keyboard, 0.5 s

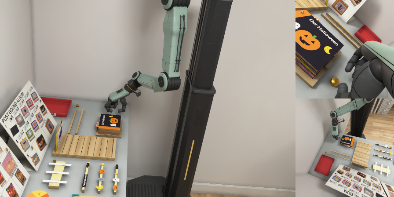R -76 1038 1785, -3 100 0, -98 -3 -20, 18, tips 22 30 128, 23 82 130, 8 53 90, -13 48 80. Base. Camera 1071, 6 46 89, 99 -12 0

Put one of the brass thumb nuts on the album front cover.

> d3 f28 s6 q1
